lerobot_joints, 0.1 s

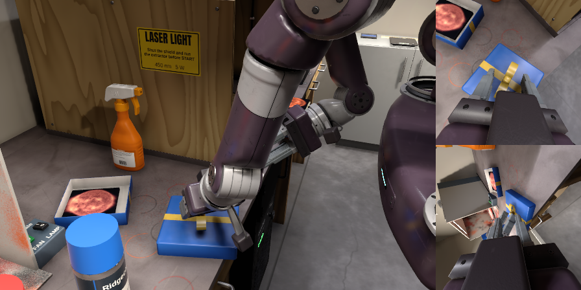R joints 16 24 65 115 -43 -77 71, 364 -124 127, 73 48 -50, -41 -28 -87, 30. L joints -16 13 89 63 135 30 -164, 443 -1 60, 45 -49 -74, -74 -67 0, 60. Torso joints 815. Camera 216 514 501, 31 -82 -47, -93 -36 1
{"right_j1.pos": 16.4, "right_j2.pos": 24.1, "right_j3.pos": 65.2, "right_j4.pos": 114.5, "right_j5.pos": -42.8, "right_j6.pos": -77.0, "right_j7.pos": 70.8, "right_grip.pos": 32, "left_j1.pos": -15.8, "left_j2.pos": 12.8, "left_j3.pos": 88.7, "left_j4.pos": 62.6, "left_j5.pos": 134.7, "left_j6.pos": 29.6, "left_j7.pos": -163.6, "left_grip.pos": 64, "t1.pos": 814.6}

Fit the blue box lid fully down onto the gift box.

{"right_j1.pos": 16.4, "right_j2.pos": 24.6, "right_j3.pos": 65.5, "right_j4.pos": 114.0, "right_j5.pos": -42.8, "right_j6.pos": -77.1, "right_j7.pos": 70.7, "right_grip.pos": 32, "left_j1.pos": -15.9, "left_j2.pos": 16.7, "left_j3.pos": 87.6, "left_j4.pos": 62.0, "left_j5.pos": 138.4, "left_j6.pos": 31.4, "left_j7.pos": -167.3, "left_grip.pos": 64, "t1.pos": 817.1}
